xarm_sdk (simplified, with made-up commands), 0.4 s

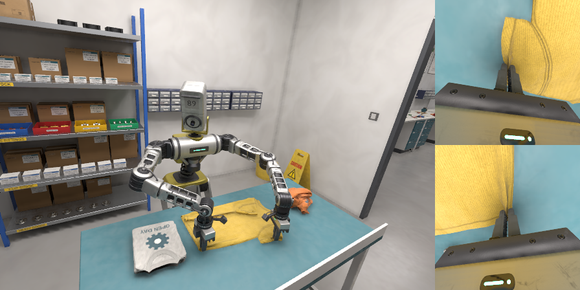R 493 -144 814, 1 0 -100, 100 -1 1, 5. L 587 199 815, 1 0 -100, -94 35 -1, 4. Base. Camera 1123 -496 1555, -80 49 -34, 49 87 8
right.set_servo_cartesian([492.7, -143.6, 814.5, 179.6, 0.0, 89.6])
right.set_gripper_position(40)
left.set_servo_cartesian([586.5, 199.1, 814.7, -179.6, -0.1, -110.4])
left.set_gripper_position(33)
base.move(0.0, 0.0, 0.0)

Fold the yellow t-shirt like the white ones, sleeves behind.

right.set_servo_cartesian([490.9, -144.1, 812.5, 179.8, 0.1, 89.6])
right.set_gripper_position(49)
left.set_servo_cartesian([584.7, 200.5, 812.7, -180.1, 0.0, -110.4])
left.set_gripper_position(57)
base.move(-0.2, 0.0, 0.0)
